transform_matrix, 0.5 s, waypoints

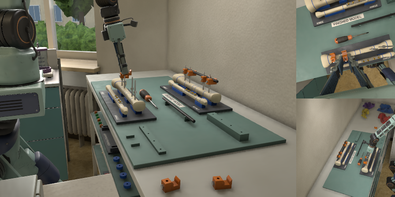R 408 220 151, 21 -2 -98, -4 -100 1, 17. Base. Camera 131 -843 357, 32 90 -29, 94 -34 0
matrix: 0.978 -0.038 0.205 0.408 -0.036 -0.999 -0.016 0.220 0.206 0.008 -0.979 0.151; gripper: 0.017
base: 0.000 0.000 0.000

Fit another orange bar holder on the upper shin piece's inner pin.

matrix: 0.978 -0.038 0.206 0.407 -0.035 -0.999 -0.016 0.222 0.206 0.008 -0.979 0.139; gripper: 0.009
